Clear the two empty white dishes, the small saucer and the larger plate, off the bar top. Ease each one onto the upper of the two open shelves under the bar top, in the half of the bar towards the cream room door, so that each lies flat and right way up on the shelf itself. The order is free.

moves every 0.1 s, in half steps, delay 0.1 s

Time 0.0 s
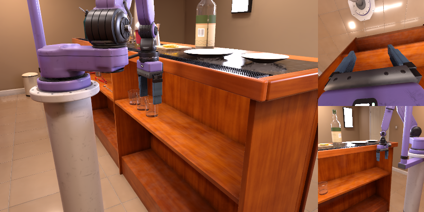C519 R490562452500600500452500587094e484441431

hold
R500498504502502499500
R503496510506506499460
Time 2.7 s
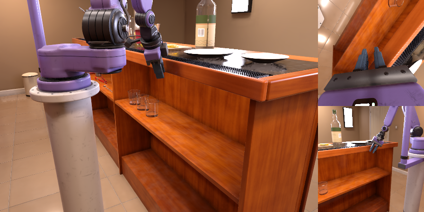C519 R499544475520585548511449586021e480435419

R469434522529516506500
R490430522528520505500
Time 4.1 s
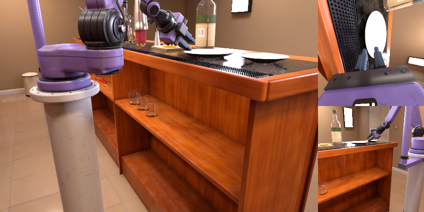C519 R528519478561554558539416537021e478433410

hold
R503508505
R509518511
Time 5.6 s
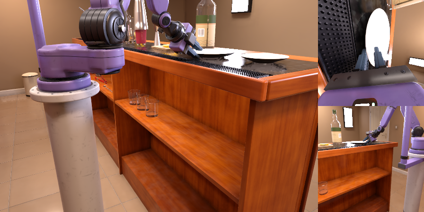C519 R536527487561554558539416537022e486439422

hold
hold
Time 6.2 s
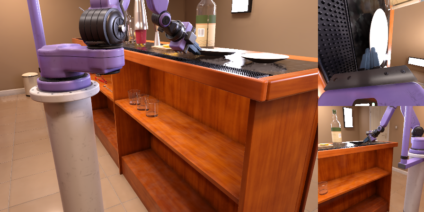C519 R536525487562553558538415536004e486439422

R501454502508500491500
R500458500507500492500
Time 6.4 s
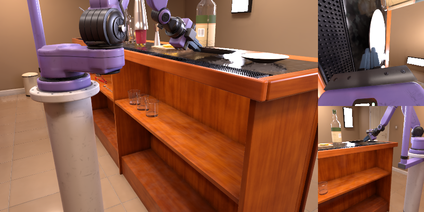C519 R536521487563550560536413534006e485437420

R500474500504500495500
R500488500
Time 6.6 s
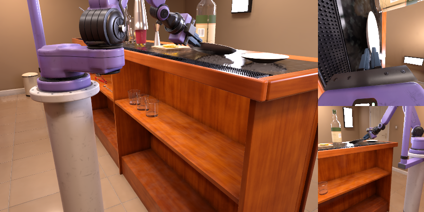C519 R536517487564547561534412533009e483436417

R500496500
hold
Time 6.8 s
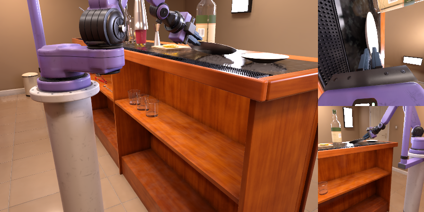C519 R536516487564547561534412532011e483435416

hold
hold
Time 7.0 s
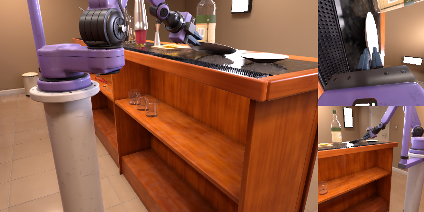C519 R536516487564547561534412532014e483435416

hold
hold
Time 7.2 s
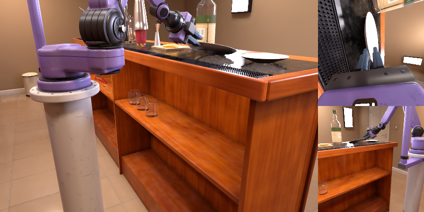C519 R536516487564547561534412532006e483435416

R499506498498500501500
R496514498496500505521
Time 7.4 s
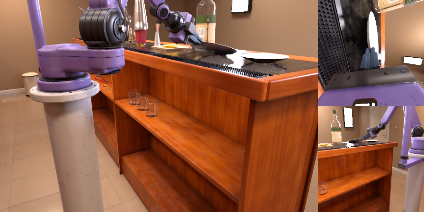C519 R536517487564547561534412532003e483435416

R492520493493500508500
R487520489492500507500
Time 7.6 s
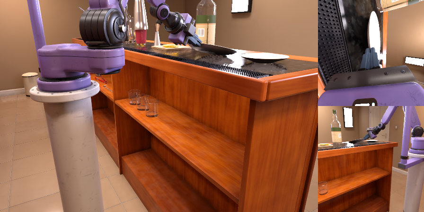C519 R536519486563550560537414535003e483436417

R481514483496500505500
R480510481
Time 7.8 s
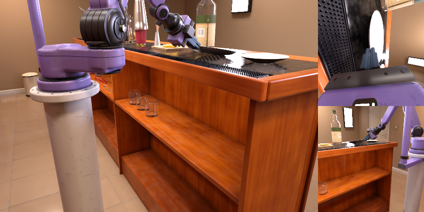C519 R534521485561554558539416537007e483435417

R484516484
R490522490
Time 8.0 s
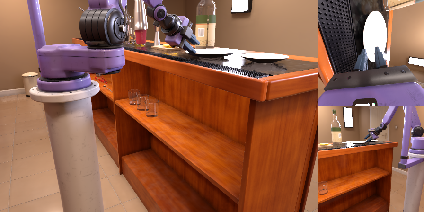C519 R532522483561554558539416537024e482435416

R494522494
R496518498
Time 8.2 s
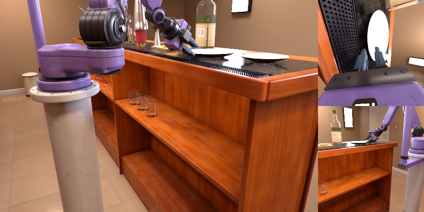C519 R531524482561554558539416537024e482436417

R499510498
hold
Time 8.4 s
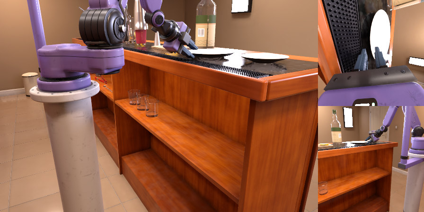C519 R531526482561554558539416537024e483437418

hold
hold
R506500506
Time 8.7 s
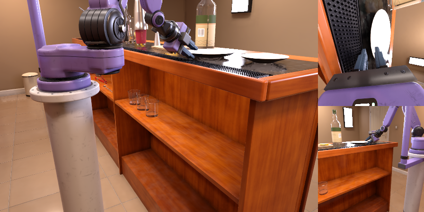C519 R531526482561554558539416537024e483437419

R514500513
R519502517
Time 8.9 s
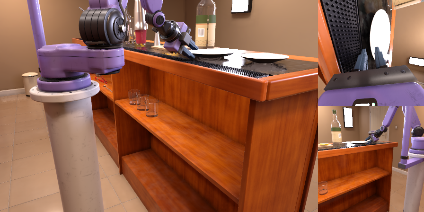C519 R532526483561554558539416537024e483437419

R520502519
R519502517
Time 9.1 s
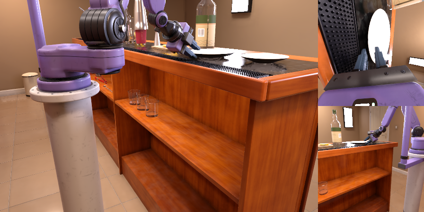C519 R534527485561554558539416537024e484438420

R518502515
R512500514
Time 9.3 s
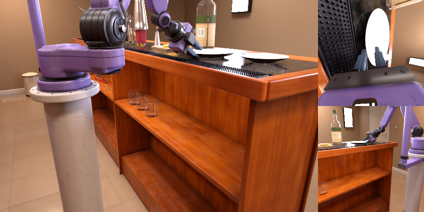C519 R536527486561554558539416537024e486438421

R510498510
hold
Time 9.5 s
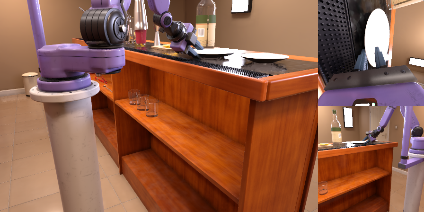C519 R537527488561554558539416537025e486439422

R501500502
hold
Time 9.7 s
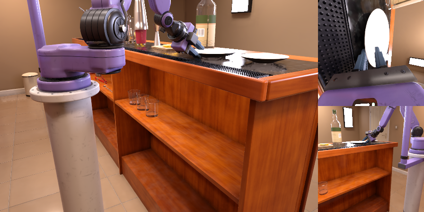C519 R538527488561554558539416537025e487439423

R500500500500500500475
hold
hold
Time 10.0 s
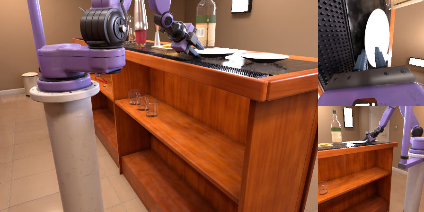C519 R538527488561554558539416537025e487439423

hold
hold
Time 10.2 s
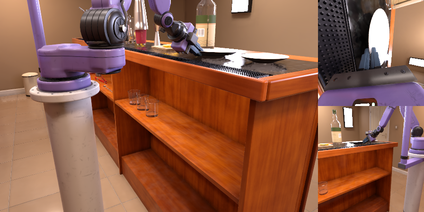C519 R538527488561554558539416537004e487439423

hold
R500494500
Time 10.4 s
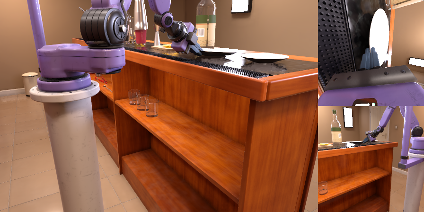C519 R538527488561554558539416537004e487439423

R500484500502500496500
R500472500504500495500
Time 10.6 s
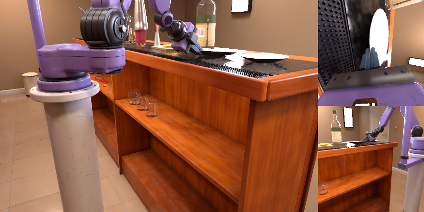C519 R538526488561553558539415537004e487439423

R500460500508500493500
R501456502508500491500
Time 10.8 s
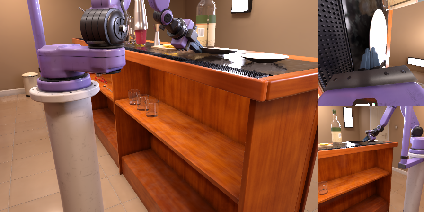C519 R538523488562552559538415536004e486438421

R501462502507500492500
R501474502506500494500
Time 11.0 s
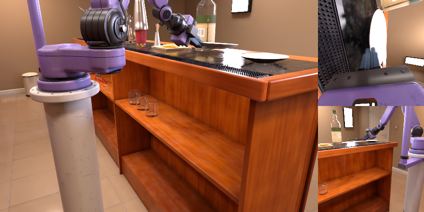C519 R538519488563549560535413534004e484436419

hold
R500496500502500496500
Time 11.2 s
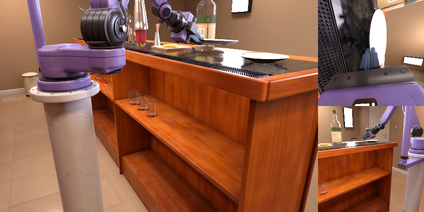C519 R538516488564547561534412532004e484436417

hold
hold
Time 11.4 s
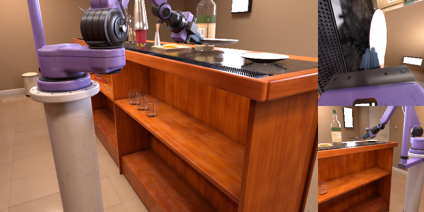C519 R538516488564547561534412532004e484436417

R483494503503496498500
R462490506503488498500
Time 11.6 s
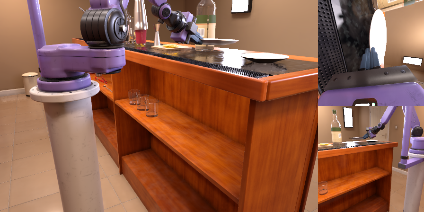C519 R537516488564547561534412532004e484436417

R433486511502478496500
R411484514502470496500
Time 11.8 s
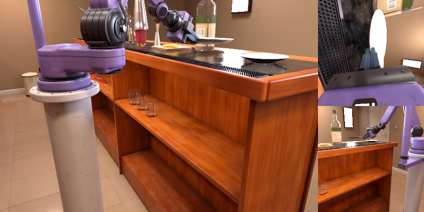C519 R532515489560546565531411534004e482435416

R396482515502466496500
R389484515503464498500
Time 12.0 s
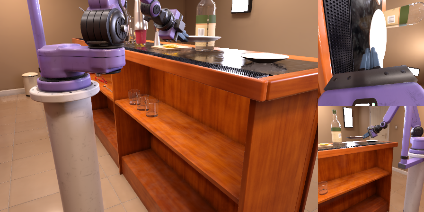C519 R521513491552545572526411537004e479433413

R385488512503464498500
R384490511503464498500
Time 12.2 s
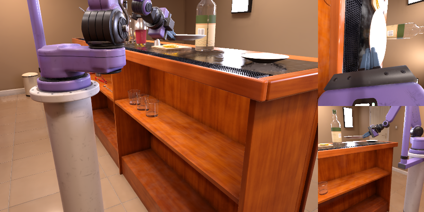C519 R509512492542545579520410540004e476432410

R384494511503462498500e478498482
R385500508503462498500
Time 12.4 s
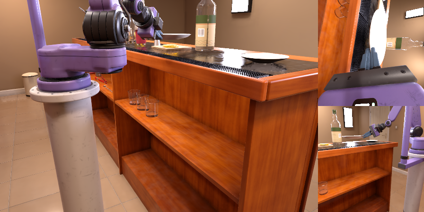C519 R496511493531544584514410542004e474431408

R384506506503462498500
R384514506504462500500
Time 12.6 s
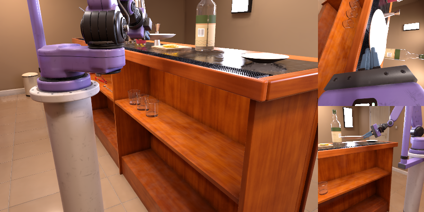C519 R483512494518543588508410543004e471431406

R389528503504464500500e482510533
R395540502502466499500
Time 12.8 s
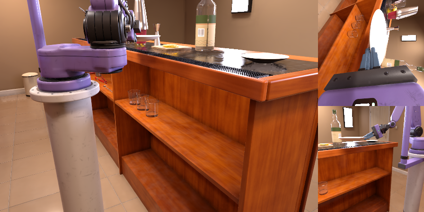C519 R471514494505542590501409542004e470431408

R410558503500468500500
R425574506500472500500
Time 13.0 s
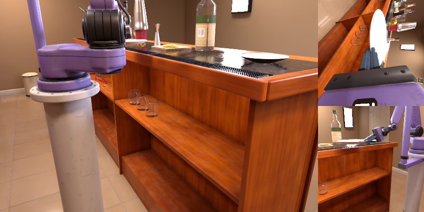C519 R460519495494542590495409542004e468433413

R449590508497480499500
R475598512497486499500
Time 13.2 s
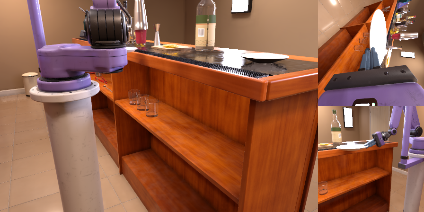C519 R452528495485543589491410542004e465437424

R499602514497496499500
R517602518497504499500
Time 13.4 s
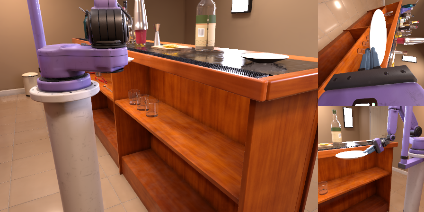C519 R450540497481545587489411543004e463445437

R532598521497512499500
R543594524497518499500
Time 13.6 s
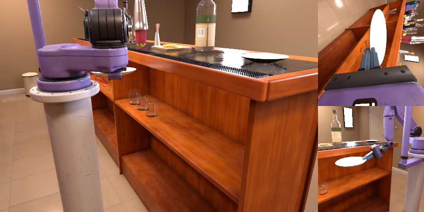C519 R453551499484546587490411545004e462455447

R554590527498524501500
R560586528500528500500
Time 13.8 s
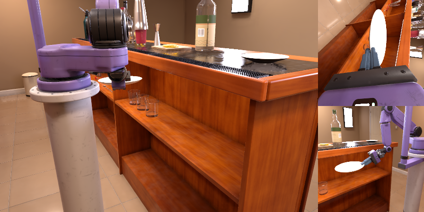C519 R458562502491548587493412547004e462465455

R565582530500532500500
R569578532500532500500
